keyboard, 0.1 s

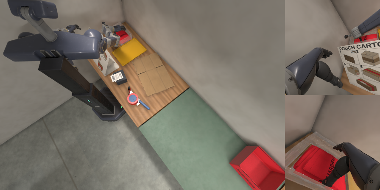R -316 1198 1210, 15 97 20, 77 -24 59, 96, tips 15 -20 119, 21 110 122, 4 114 121, -13 115 117, -28 110 98. L -655 963 965, 6 97 25, -24 26 -93, 96, tips 15 12 123, 21 -106 124, 4 -106 125, -13 -107 122, -28 -104 102. Base. Camera 1266, -4 94 33, 100 4 0

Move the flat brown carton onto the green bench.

R> r24
